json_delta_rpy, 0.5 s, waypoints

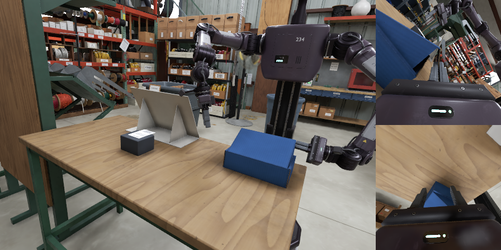R 570 -211 183, 1 26 -97, -83 -54 -15, 60. L 383 108 121, 13 -99 11, -63 1 78, 2. Base. Camera 1330 158 427, -82 -50 -29, -54 84 6

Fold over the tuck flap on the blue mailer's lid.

{"right": {"position": {"x": 0.5, "y": -0.1, "z": -1.2}, "rotation": {"roll": 0.0, "pitch": 0.1, "yaw": 0.0}}, "left": {"position": {"x": 18.2, "y": -0.5, "z": 54.4}, "rotation": {"roll": 0.6, "pitch": 31.4, "yaw": 0.1}, "grip": 0.00}, "base": {"forward": 0.0, "left": 0.1, "turn_left": 0.0}}
